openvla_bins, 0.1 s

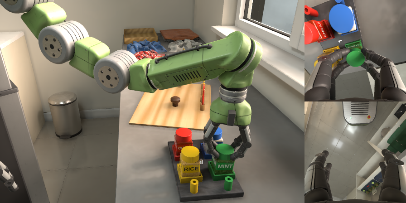R -343 182 476, 2 89 46, 77 -31 56, 126, tips 18 -74 147, 18 74 147, -18 74 147, -18 -74 147. L 185 124 656, 1 89 46, 98 9 -20, 26, tips 20 21 146, 18 -21 146, -18 -20 146, -18 21 146. Base. Camera 508, -2 -89 -46

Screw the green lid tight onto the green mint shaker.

128 128 128 128 128 128 255 128 128 128 128 128 128 128 128 128 128 128 128 128 128 128 128 128 128 21 128 129 128 128 127 129 128 127 128 128 130 129 128 128 128
